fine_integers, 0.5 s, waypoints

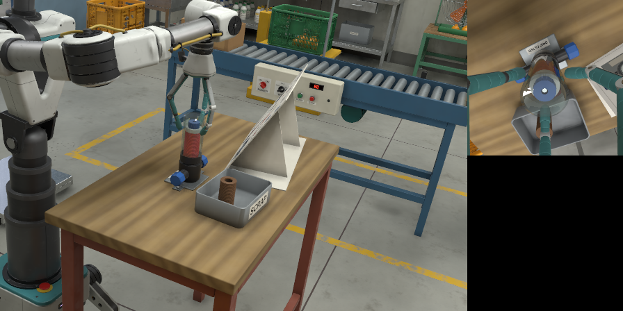R 484 107 165, 0 0 -100, 81 58 0, 62, tips 0 -38 199, 32 19 199, -32 19 199. Camera 1107 -1084 704, -35 84 -41, 89 43 12
48387,10670,16487,14382,27913,1,6204,0,-3751,19942,3225,1882,19947,-3239,1871,19943

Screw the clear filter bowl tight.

48395,10674,16514,13952,28135,25,5632,0,-3351,19942,2925,1633,19947,-2940,1721,19943
